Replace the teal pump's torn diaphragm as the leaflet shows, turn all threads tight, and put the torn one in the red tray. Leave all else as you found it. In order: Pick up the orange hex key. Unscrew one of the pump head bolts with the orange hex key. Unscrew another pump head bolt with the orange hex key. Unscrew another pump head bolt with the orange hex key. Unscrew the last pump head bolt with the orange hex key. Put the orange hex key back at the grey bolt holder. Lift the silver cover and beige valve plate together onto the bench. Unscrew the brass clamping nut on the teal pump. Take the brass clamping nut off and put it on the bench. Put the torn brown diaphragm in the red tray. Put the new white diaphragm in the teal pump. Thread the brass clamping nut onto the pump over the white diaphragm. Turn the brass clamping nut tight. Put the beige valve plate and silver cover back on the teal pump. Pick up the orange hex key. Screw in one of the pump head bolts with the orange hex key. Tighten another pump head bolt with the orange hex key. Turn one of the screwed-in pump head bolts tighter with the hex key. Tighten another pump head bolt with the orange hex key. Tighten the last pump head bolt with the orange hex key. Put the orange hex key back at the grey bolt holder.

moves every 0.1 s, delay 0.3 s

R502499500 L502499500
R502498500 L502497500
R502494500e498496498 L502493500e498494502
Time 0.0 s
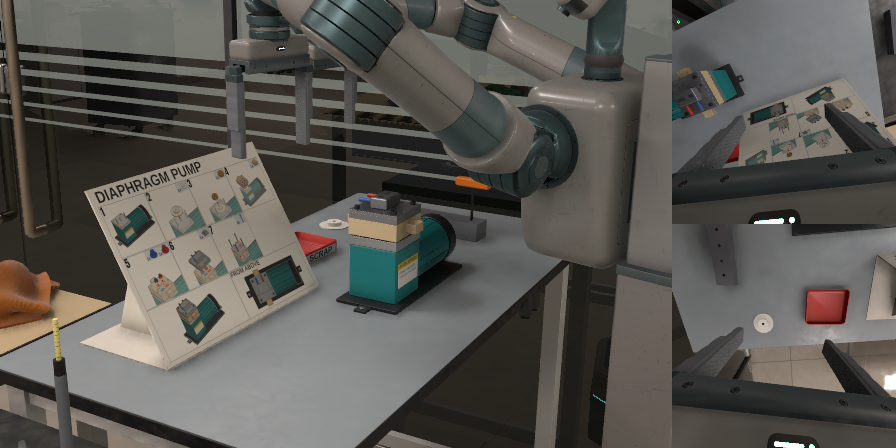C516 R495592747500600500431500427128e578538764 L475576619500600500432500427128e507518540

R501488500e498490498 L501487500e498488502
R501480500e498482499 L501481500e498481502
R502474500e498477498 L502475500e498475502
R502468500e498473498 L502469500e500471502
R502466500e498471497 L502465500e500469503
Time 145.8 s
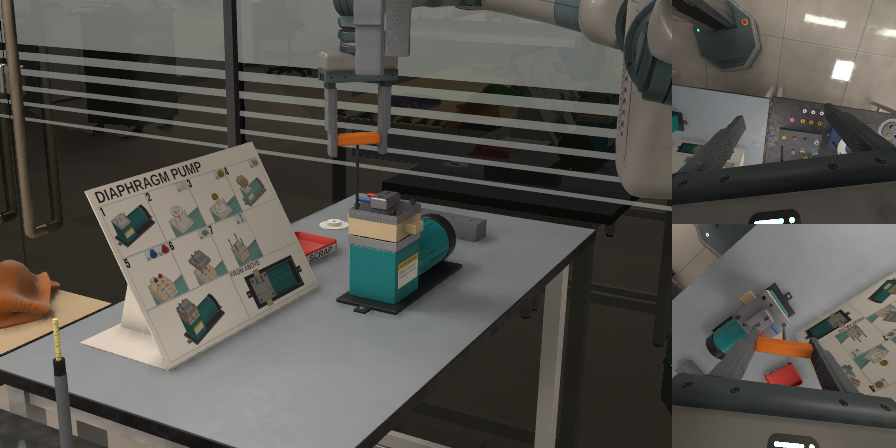C516 R510585653500600500412500453079e566515716 L513523477500600500476500403128e580466426

R501500501500425500500e499502499
R501500500500425500500
R501500500500425500500
R501499500500429501500
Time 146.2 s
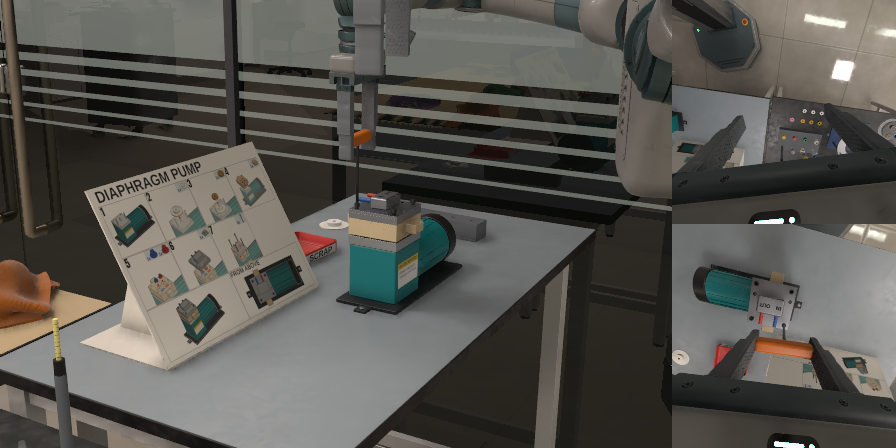C516 R510585653500600500475500403079e566516716 L513523477500600500476500403128e580466426

R501494501500448501500
R503487502500472500500
R508473510500496500500e510484505
R516463520500512500500
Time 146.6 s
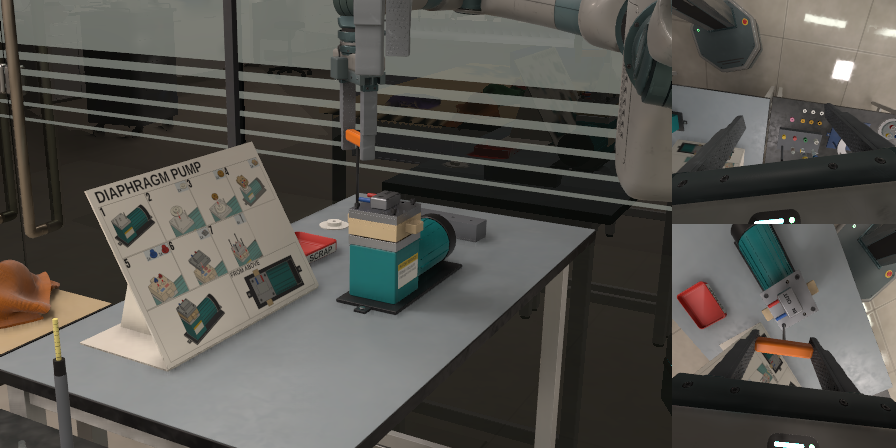C516 R510585653500600500552500415079e566517716 L513523477500600500476500403128e580467426

R526471535500521500500
R535488546500525500500
R540507554500525500500
R542517556500525500500
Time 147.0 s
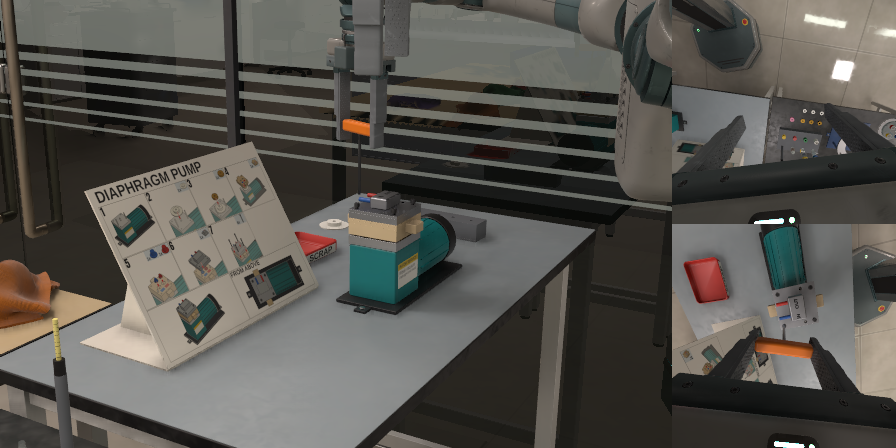C516 R512577656500600500558500419079e572512720 L512523477500600500476500403128e580467426

R541522556500525499500
R541523555500526499500e563514523
R541524555500526499500e563514519
R541524555501525500500e563512515
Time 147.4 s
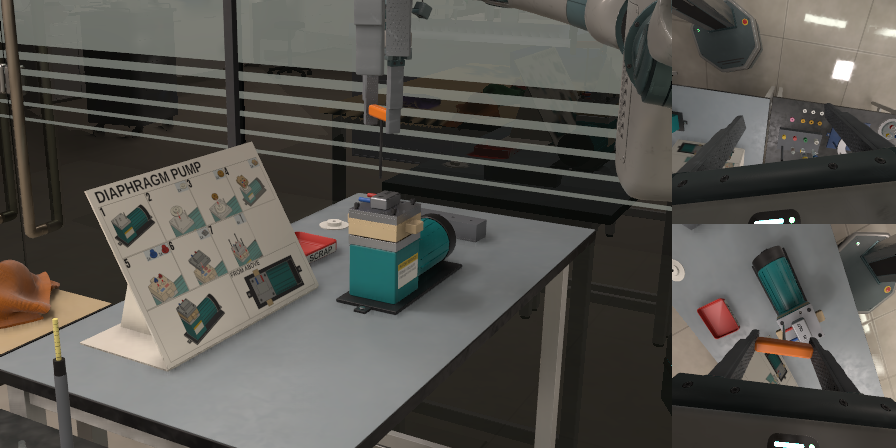C516 R524579673499600500534500406079e591516729 L513523478500600500476500403128e580467426

R541526554501525500500
R540526554501525500500
R540527554500525500500
R540528554500525500500
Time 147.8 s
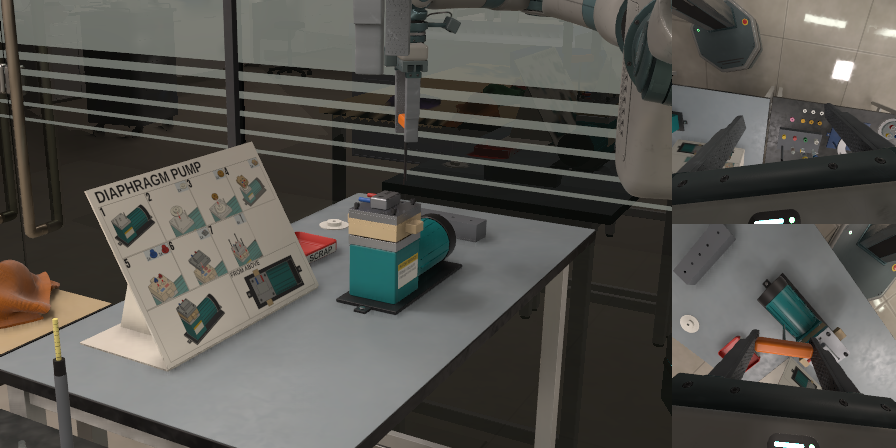C516 R536587690500600500506500400079e612521735 L513523478500600500476500403128e580466426

R540529553500525500500
R540529552501526500500
R539530552501526500500
R539531552501526500500
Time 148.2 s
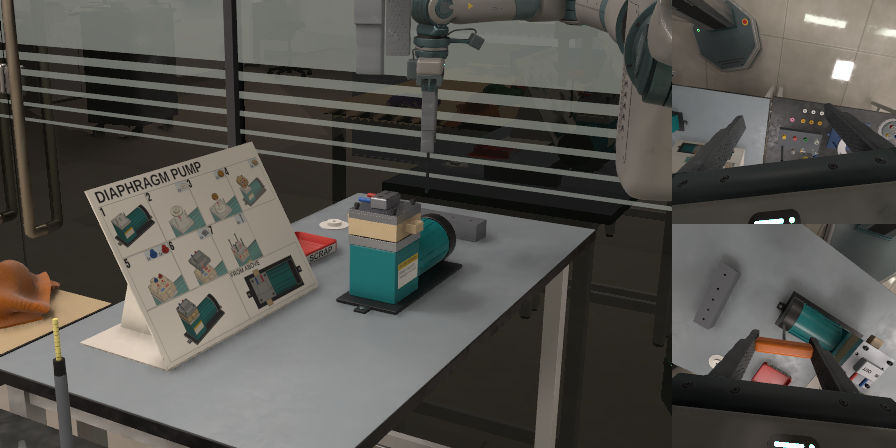C516 R548596708500600499479499402079e631525737 L513523478500600500476500403128e580466426

R538532552501525500500
R539532552501525500500
R539532551500525500500
R537531549500527500500
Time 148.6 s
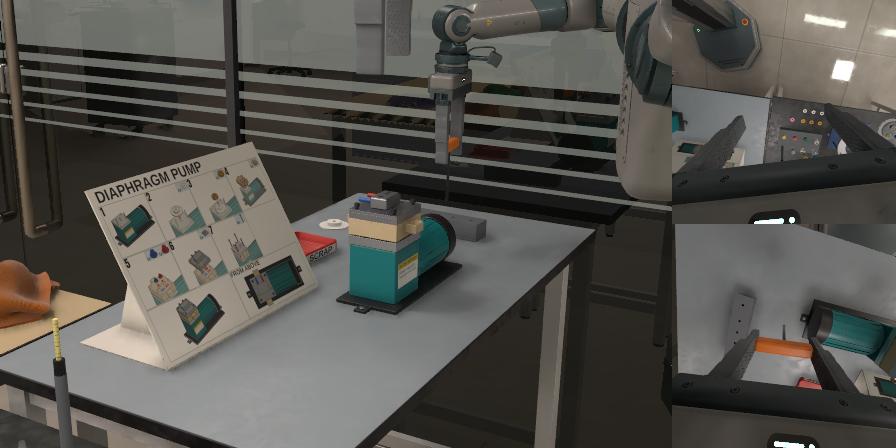C516 R561606724500600500452500412079e646527735 L513523478500600500476500403128e580466426

R527522535500536500500
R515512520501546500500
R506503507501554500500
R502500501501558500500
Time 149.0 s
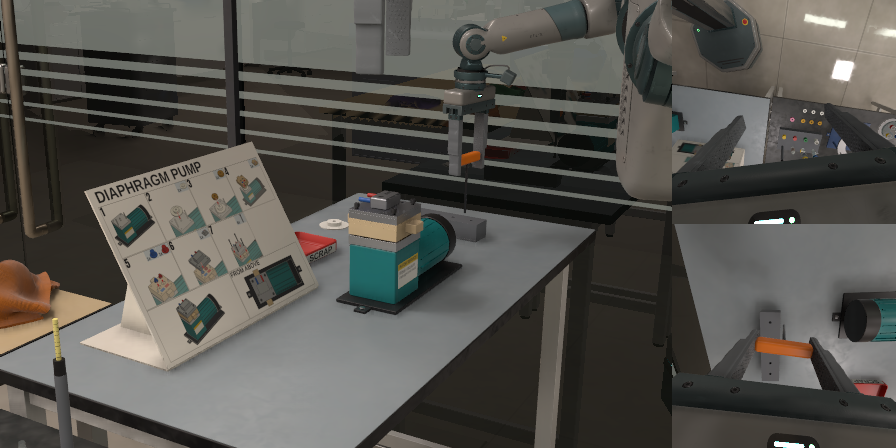C516 R572616741500600499429499430079e655528733 L513523478500600500476500403128e580466426

R500498499500559500500
R501499499500559500500
R501499499500559500500
R501499499500557500500
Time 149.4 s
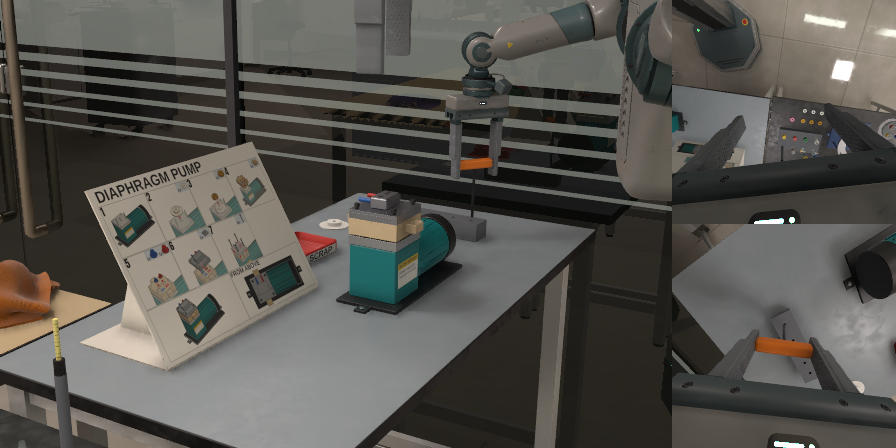C516 R574618744500600500402500481079e656527733 L513523478500600500476500403128e579466426

R500498499500542500500
hold
hold
hold
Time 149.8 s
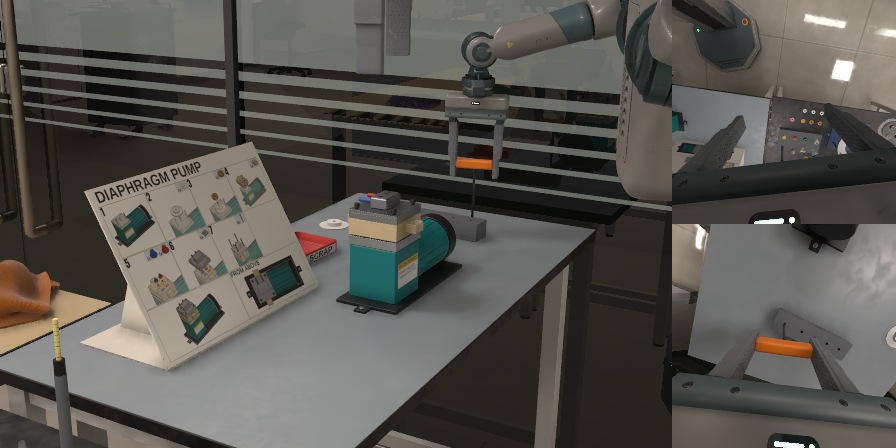C516 R574618744500600500410500543079e655527733 L513523478500600500476500403128e580466426

hold
hold
R500501499
R499504499
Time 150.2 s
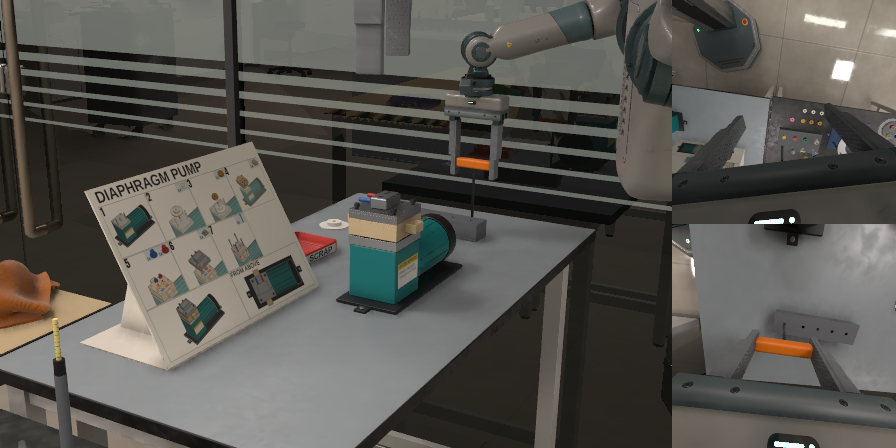C516 R574618744500600500416500555079e655527733 L513523478500600500476500403128e580466426

R499506498
R500506499
R501506499
R501506499
R501504499
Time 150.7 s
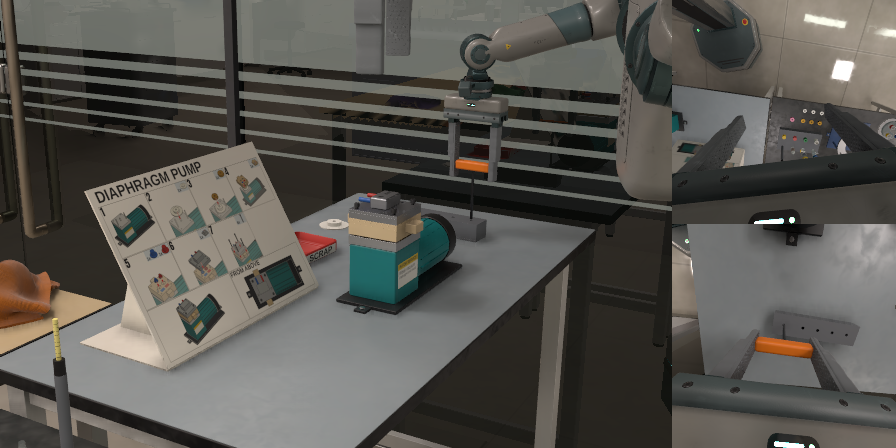C516 R574620744500600500416500555079e654527734 L513523478500600500476500403128e580466426

hold
hold
hold
hold
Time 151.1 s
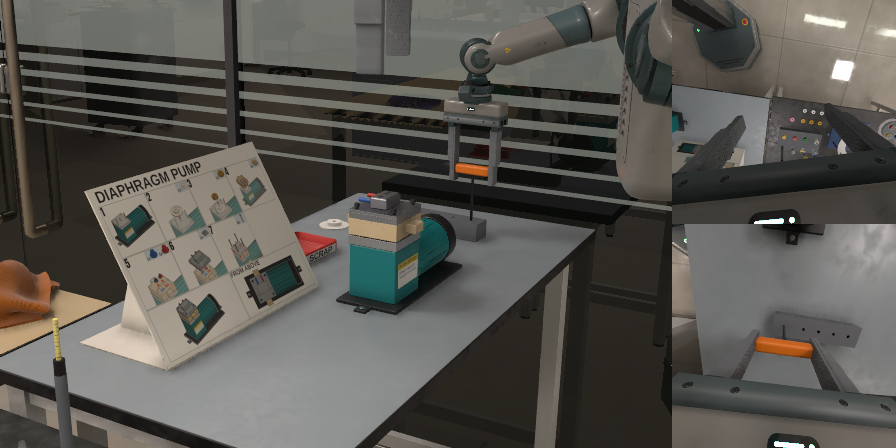C516 R574622744500600500416500555079e654527734 L513523478500600500476500403128e580466426

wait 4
R501505499
R501512499
R501519499
R500520499
R500514499500501501500
hold
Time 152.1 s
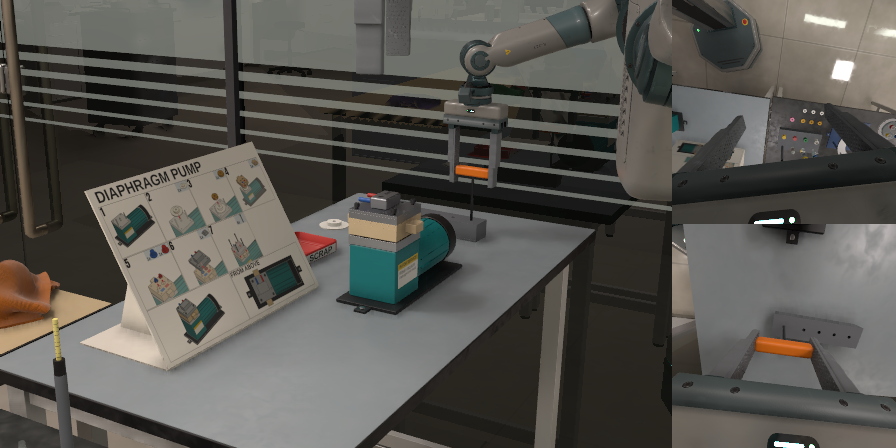C516 R574624744500600500416500555079e653528734 L513523478500600500476500403128e580466426

hold
hold
hold
hold
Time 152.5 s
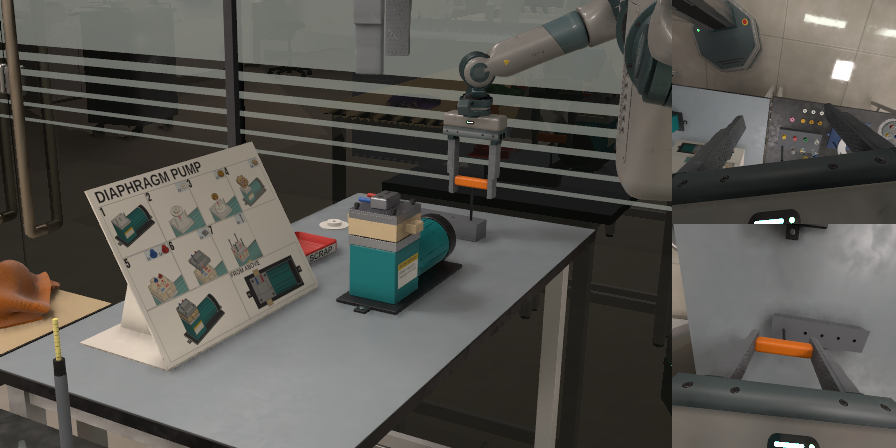C516 R574629744500600500417500555079e652528734 L513523478500600500476500403128e580466426

hold
R500499499
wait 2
R500499499500500500537
hold
R500499499
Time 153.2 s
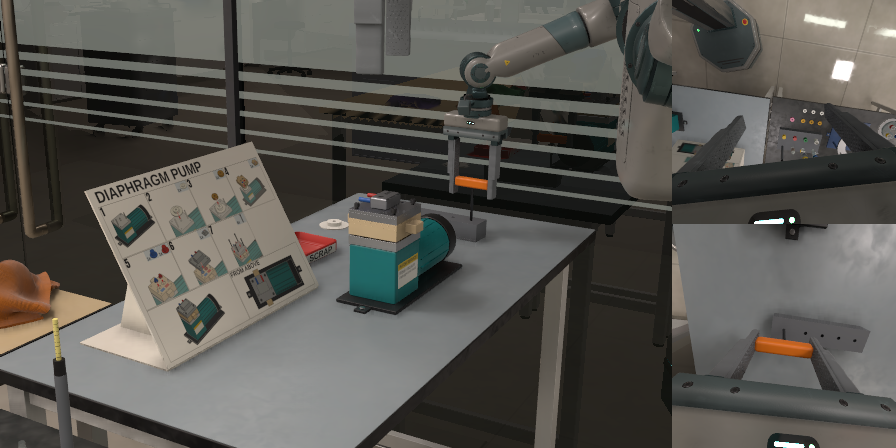C516 R574629744500600500417500555079e652528734 L513523478500600500476500403128e579466426

hold
R501489499
R501470499
R497457493500504500500
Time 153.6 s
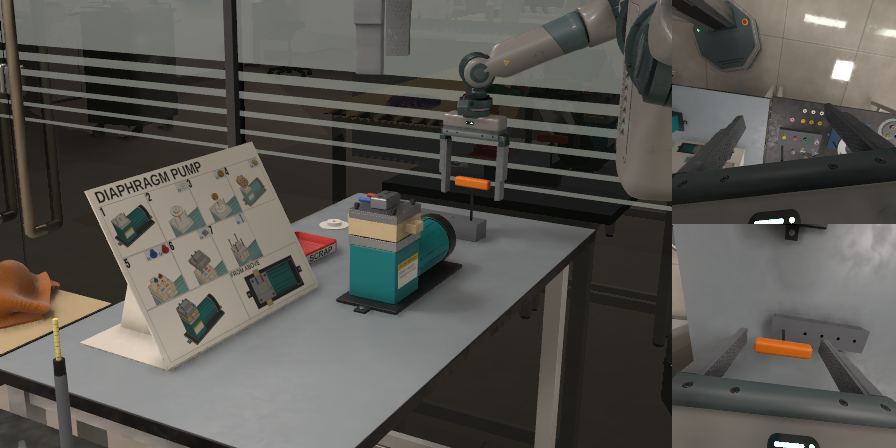C516 R574629744500600500417500555116e651528734 L513523478500600500476500403128e580466426

R490454481500511500500
R482463467500518500500
R475473456500523500500
R471481450500524500500
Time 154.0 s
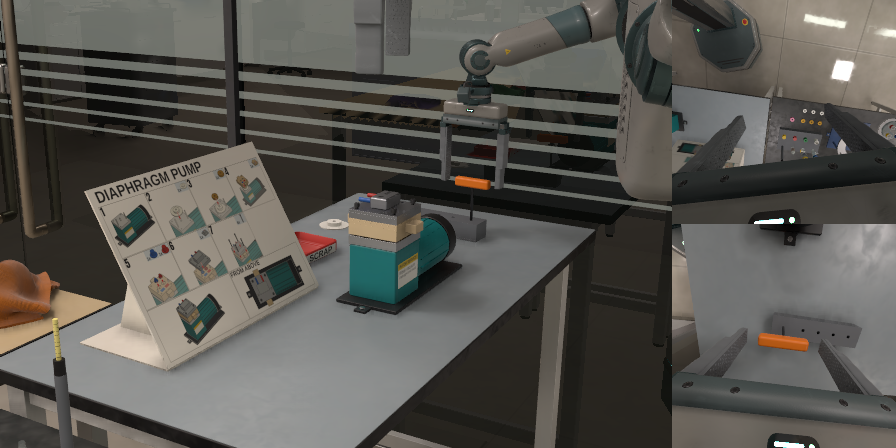C516 R573619742500600500419500558116e654527734 L513523478500600500476500403128e580466426

R470485448500525500500
R470486447500525500500
R470486446499525500500
R470486446499525500500
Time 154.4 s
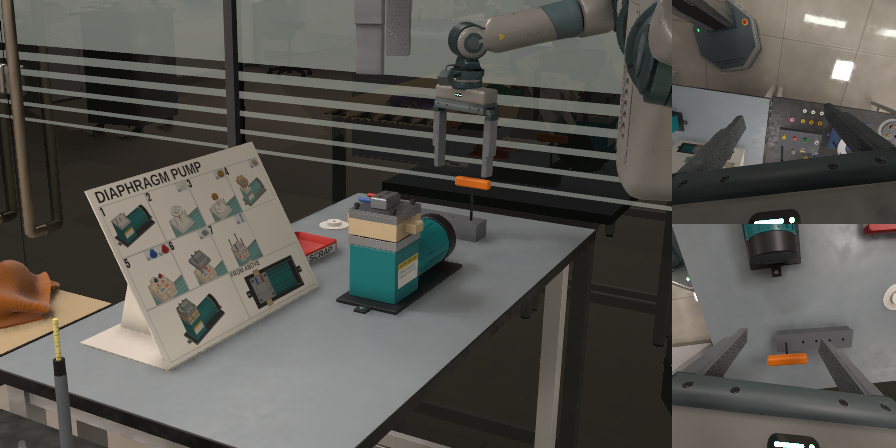C516 R564611727500600501436499577116e647528735 L513523478500600500476500403128e579466426

R470486446499525500500e453502504
R470486447499525500500e450500502
R470486446500525500500
R470486447500525500500
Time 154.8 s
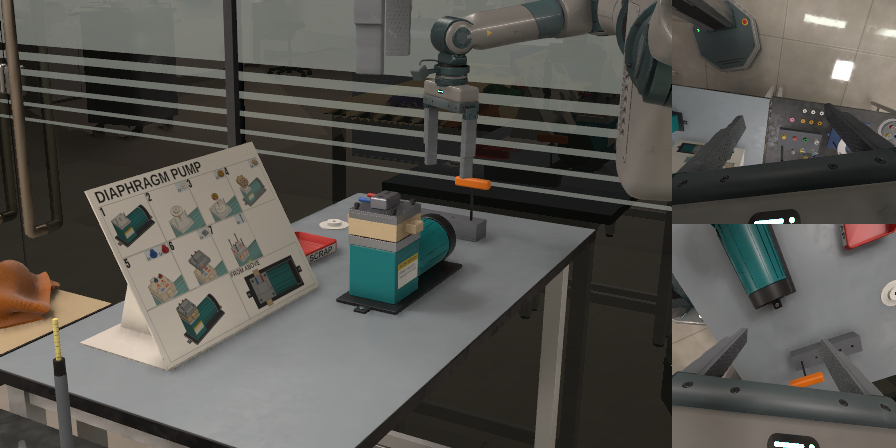C516 R554607710500600500460500592116e634529737 L513523478500600500476500403128e580466426

R470486446500525500500
R469487447500525500500
R469488446499525501500
R469489446499525501500e439498487 Le499500500
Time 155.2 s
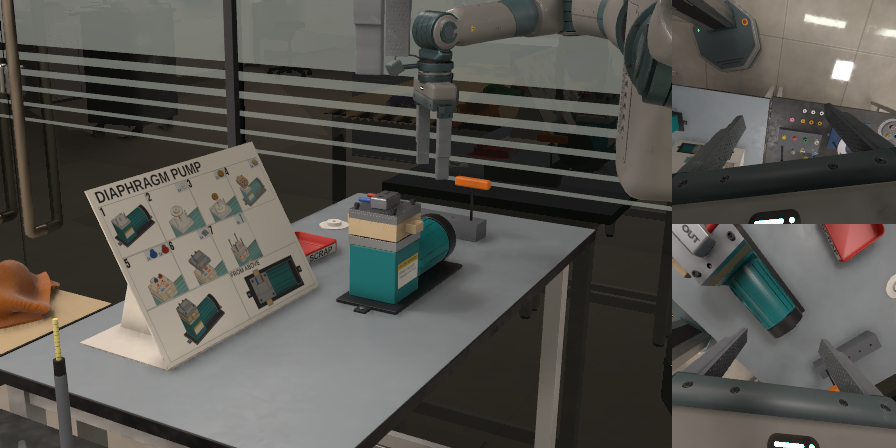C516 R544603694500600501487499599116e617529736 L513523478500600500476500403128e580466426

R470491446499525501500
R470493446500525500500
R470497446500525500500
R471505450500525500500
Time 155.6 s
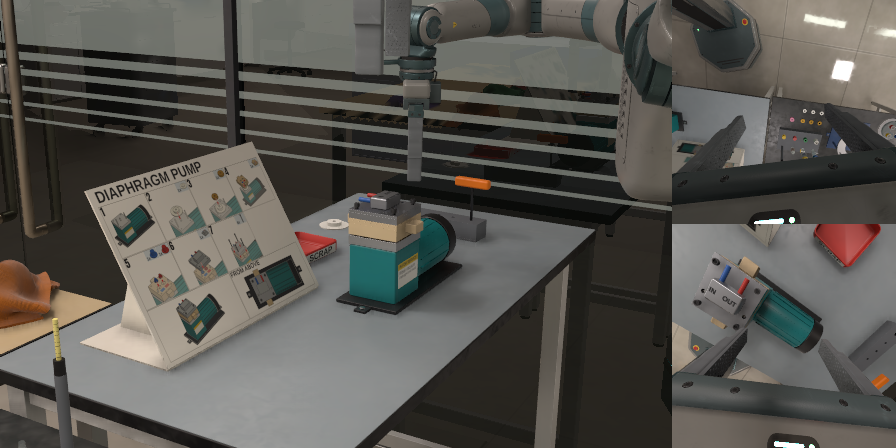C516 R534599676500600500514500599116e598529732 L513523478500600500476500403128e580466426

R475516456499525500500
R482528468499520500500e465516481
R491538481499513501500e481520488
R497544492500506501500e491521493
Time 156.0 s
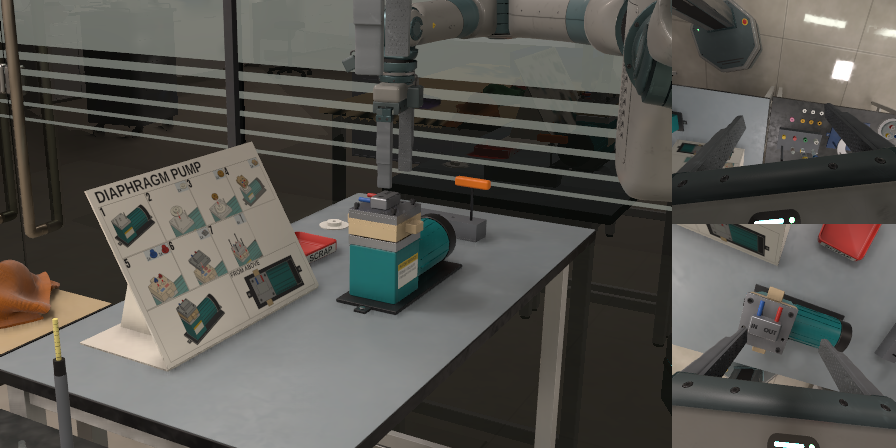C516 R525600660500600501541499591116e580531725 L513523477500600500476500403128e580466426

R501547498e497523496
R501539500
R501525500
hold
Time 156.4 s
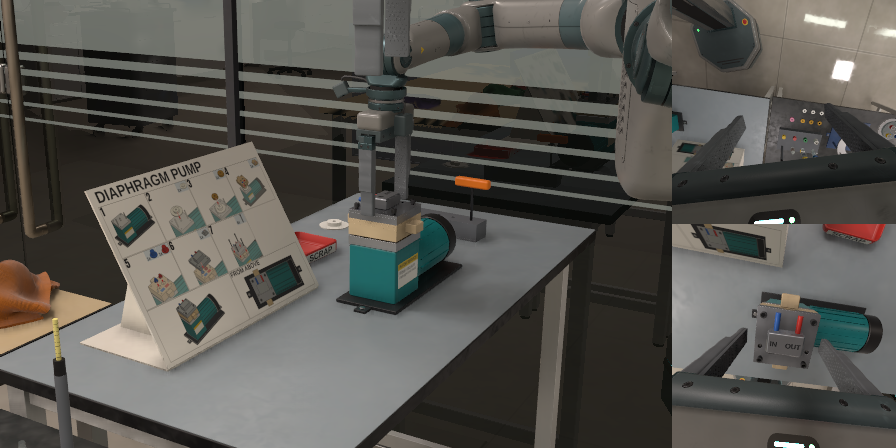C516 R522613655500600500551499586116e574537721 L513523477500600500476500403128e580467426

hold
hold
hold
hold
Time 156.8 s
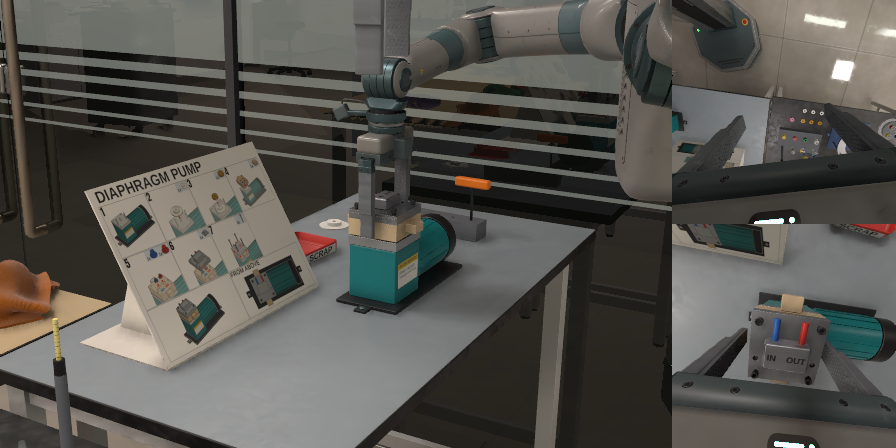C516 R522620655500600500551500586116e574540721 L513523477500600500476500403128e580467426

R501500501
R502500502
hold
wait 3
R501499500500500500460
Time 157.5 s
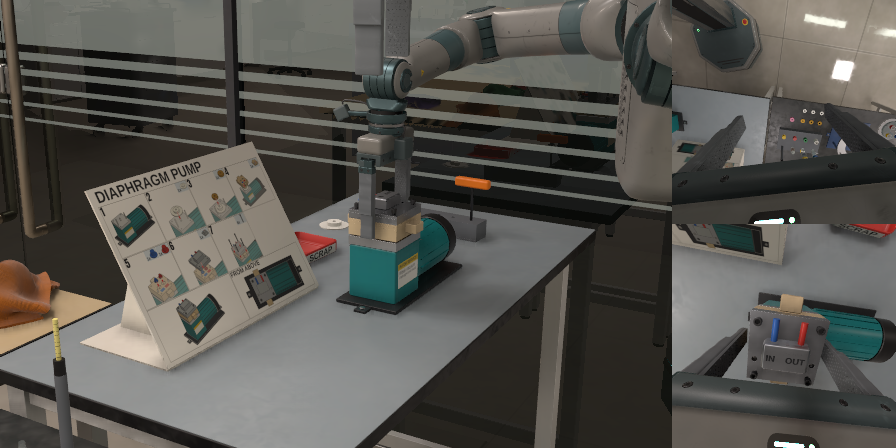C516 R522620656500600500551500586116e575540721 L513523477500600500476500403128e580467426

R501499500500500500460
R501499500500500500460
R501499500500500500490
R501497500500500500490
R501492500500500500490
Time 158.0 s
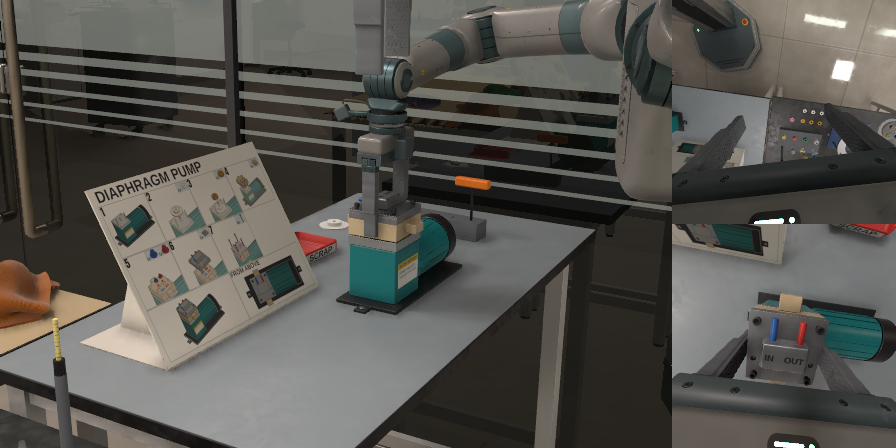C516 R522620656500600500551500586096e575540721 L513523478500600500476500403128e580467426

R501488500
R501483500
R501484500
R501486500
R501490500
hold
